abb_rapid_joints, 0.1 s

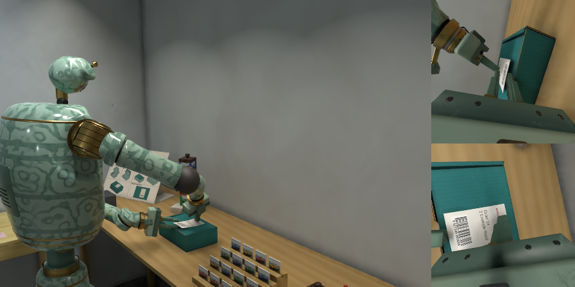R joints 64 31 -87 80 75 -48 -23, 553 -99 849, 35 39 -85, 94 -9 34, 0. L joints 23 6 -75 81 -46 -58 20, 444 -88 851, 91 -34 -22, -23 3 -97, 16. Torso joints 387. Base. Camera -447 -1381 1459, 65 74 -17, 75 -66 -1
T_ROB_R: MoveAbsJ [63.7,31.1,-87.1,80.1,75.0,-47.8,-22.9], vmax, fine, tool0;
T_ROB_R: g_MoveTo 0.0;
T_ROB_L: MoveAbsJ [22.8,5.8,-75.0,80.9,-46.4,-57.7,19.6], vmax, fine, tool0;
T_ROB_L: g_MoveTo 15.9;
Set_torso [387.4];
Set_base [0.0,0.0,0.0];

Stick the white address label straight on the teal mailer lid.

T_ROB_R: MoveAbsJ [63.4,30.6,-87.2,78.8,75.1,-47.5,-23.7], vmax, fine, tool0;
T_ROB_L: MoveAbsJ [20.6,11.0,-75.4,89.7,-44.1,-60.4,17.3], vmax, fine, tool0;
T_ROB_L: g_MoveTo 16.0;
Set_base [0.0,-0.1,0.0];
